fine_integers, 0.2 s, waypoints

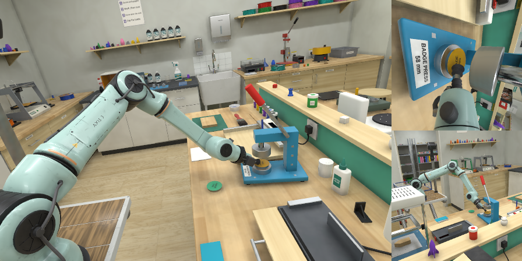R 844 372 929, 77 25 -59, 56 19 81, 0. Camera 605 -378 1423, 1 92 -39, 99 -7 -13
84375,37228,92881,14102,19494,9897,0

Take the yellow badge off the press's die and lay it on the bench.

83269,36876,92517,15342,21216,7840,0
